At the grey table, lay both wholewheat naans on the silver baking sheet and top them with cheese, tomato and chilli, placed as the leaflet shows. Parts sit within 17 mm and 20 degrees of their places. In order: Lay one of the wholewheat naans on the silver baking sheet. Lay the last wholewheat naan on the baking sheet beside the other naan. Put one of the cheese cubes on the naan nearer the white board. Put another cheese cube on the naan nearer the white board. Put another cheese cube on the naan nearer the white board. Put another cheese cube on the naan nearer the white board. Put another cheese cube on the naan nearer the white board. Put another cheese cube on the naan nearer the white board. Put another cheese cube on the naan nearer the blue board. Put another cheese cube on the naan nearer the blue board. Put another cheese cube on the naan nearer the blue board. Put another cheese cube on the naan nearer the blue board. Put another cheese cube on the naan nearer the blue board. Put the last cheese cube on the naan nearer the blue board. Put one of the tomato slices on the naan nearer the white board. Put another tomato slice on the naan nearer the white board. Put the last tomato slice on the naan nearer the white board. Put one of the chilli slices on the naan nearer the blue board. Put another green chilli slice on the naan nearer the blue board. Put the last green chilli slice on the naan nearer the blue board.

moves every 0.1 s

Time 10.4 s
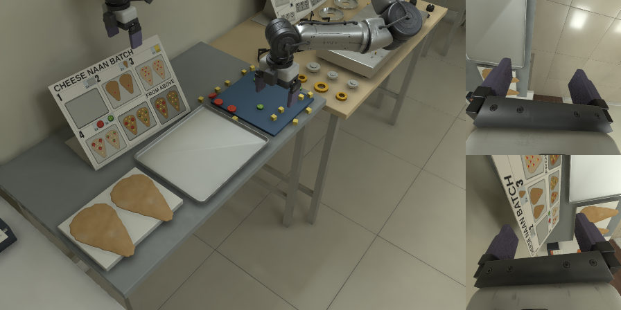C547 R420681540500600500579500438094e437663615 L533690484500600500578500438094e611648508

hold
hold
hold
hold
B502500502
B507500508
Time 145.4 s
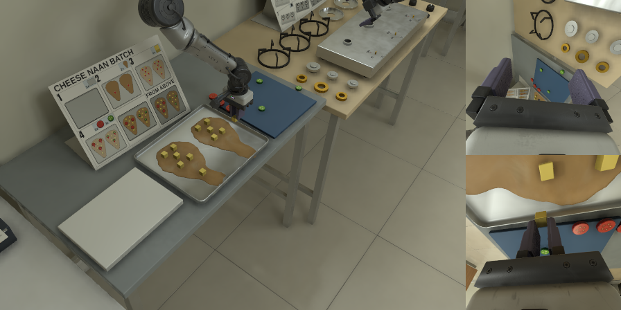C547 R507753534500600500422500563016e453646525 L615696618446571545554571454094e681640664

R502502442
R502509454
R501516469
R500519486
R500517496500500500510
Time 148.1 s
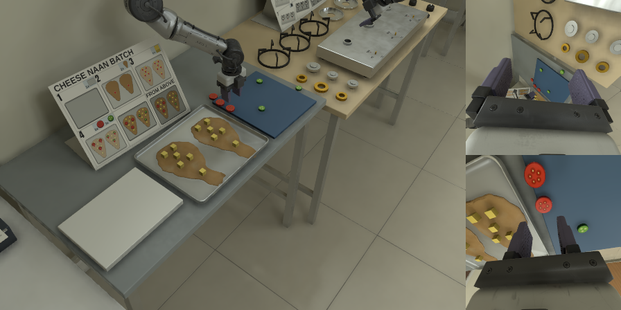C547 R501747557500600500575500566043e436653547 L615696618446571545554571454094e681640664

hold
hold
hold
R499512501500500500500
R498523502
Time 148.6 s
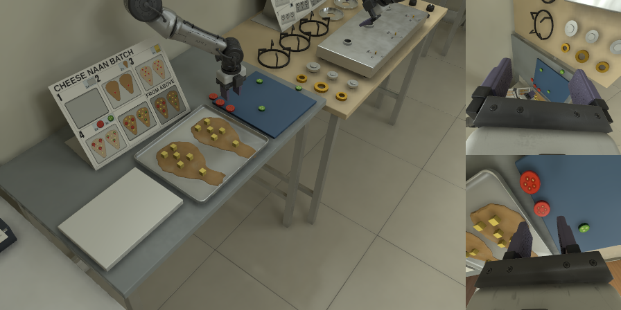C547 R501749558500600500579500561043e436654548 L615696618446571545554571454094e681640664

R498529503
R499528502
R499525500
R499520500
R500512500
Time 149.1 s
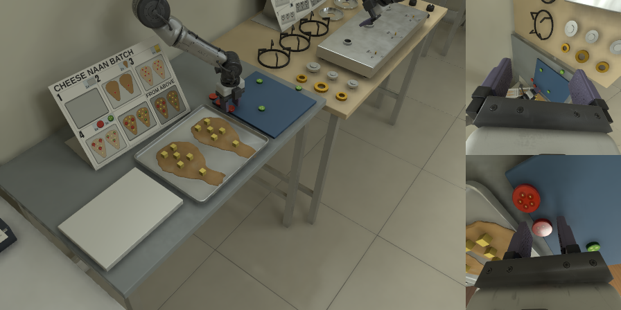C547 R500762559500600500579500561043e441660551 L615696618446571545554571454094e681640664

R500504500
hold
R499500499500500500497
R500500500
hold
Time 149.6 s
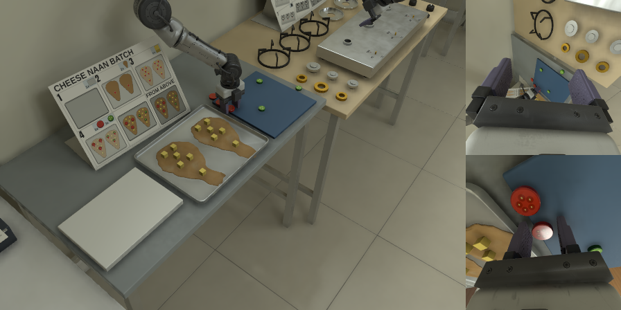C547 R500763559500600500579500561043e441661551 L615696618446571545554571454094e681640664

hold
R500500500500500500497
hold
R500500500500500500497
hold
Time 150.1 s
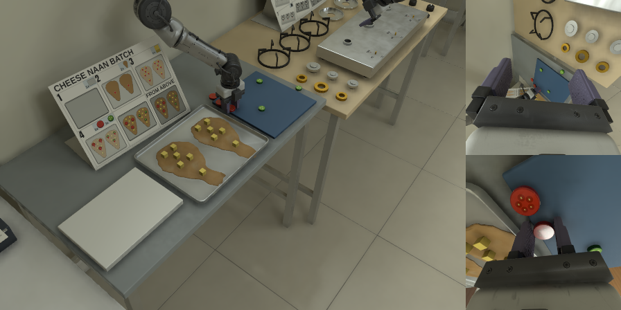C547 R500763559500600500579500561034e441661551 L615696618446571545554571454094e681640664

R500500500500500500497
hold
R500499500
R500494500500500500497
R500487500e495493495
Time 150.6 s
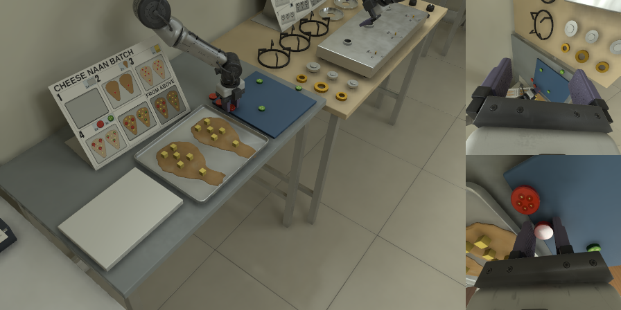C547 R500762559500600500579500561031e441660551 L615696618446571545554571454094e681640664

R500477500e491487493
R500471499500500500497e489485493
R499479500
hold
hold
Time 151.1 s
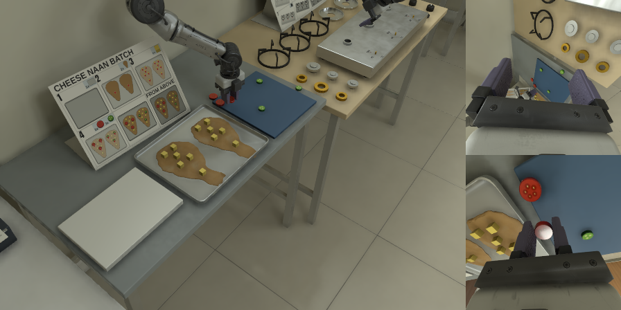C547 R500753559500600500579500561029e437655549 L615696618446571545554571454094e681640664

R501500500500500500497
R499500498
R494500491500499500500
R487500482500498500500
R477500468500497500500
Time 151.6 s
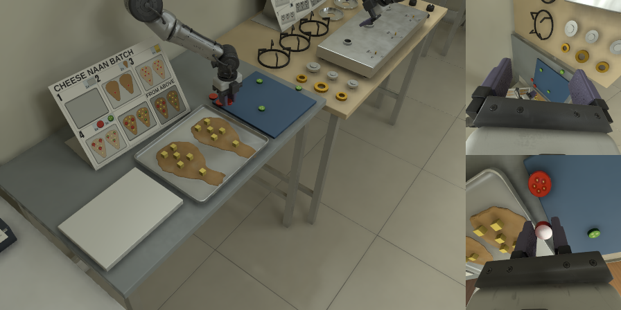C547 R497753554500600500578500563027e436653548 L615696618446571545554571454094e681640664

R469500457500496500500
R463500450500496500500
R461499447500495500500
R461499447500495500500e494477486
R461499446500495500500e497480486
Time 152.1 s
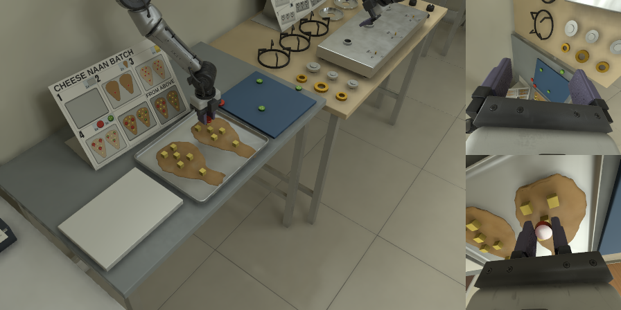C547 R478753528500600500572500569027e431642541 L615696618446571545554571454094e681640664

R461500447500495500500e499484487
R461500448500495500500e501488489
R461500447499495500500e504492489
R461499447499495500500
R464502450500494500500
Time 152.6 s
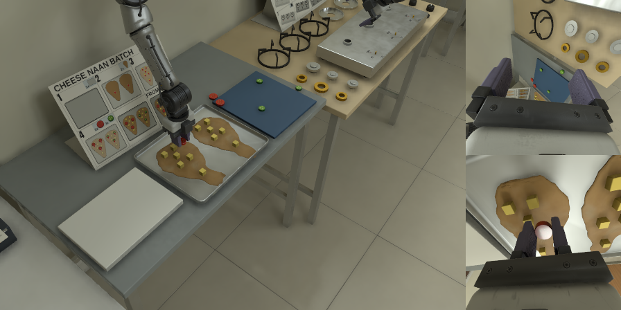C547 R460753504500600500567500575027e432636535 L615696618446571545554571454094e681640664

R468506455500494500500
R478516469
R486525482
R494526494
R499520499500500500512
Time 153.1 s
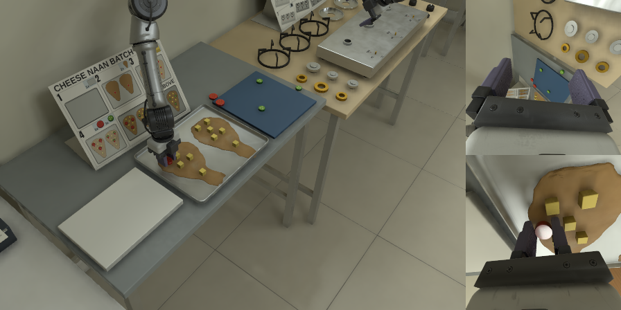C547 R449762489500600500563500578027e442647534 L615696618446571545554571454094e681640664

R500511501
hold
R500501500
hold
hold
hold
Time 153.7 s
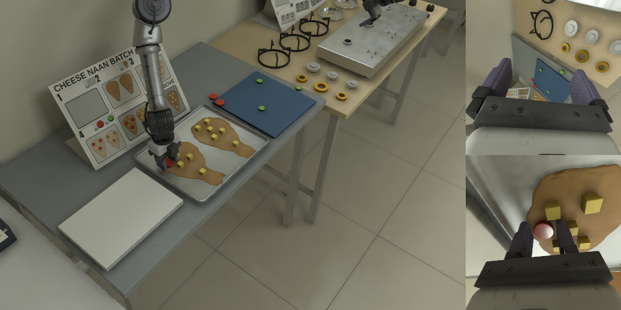C547 R449764489500600500563500578039e445650534 L615696618446571545554571454094e681640664

hold
R500490500
R501479501500500500504
R504470508500499501500
R511469521500498500500
